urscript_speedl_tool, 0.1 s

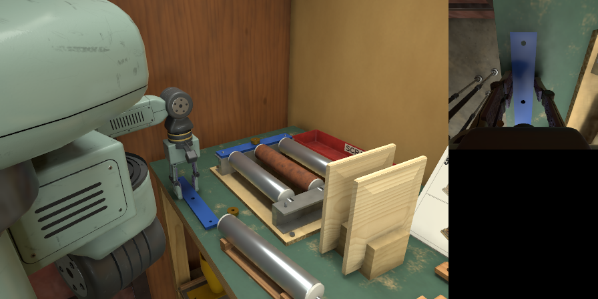R -133 465 761, 0 100 0, 89 0 45, 39. Base. Camera 477, -2 42 91, 100 6 0

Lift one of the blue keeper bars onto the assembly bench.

speedl(in_tool([0.004, 0.001, 0.002, 0.00, 0.00, 0.00]), a=5)
rq_move(192)
set_base([0.000, 0.000, 0.00])
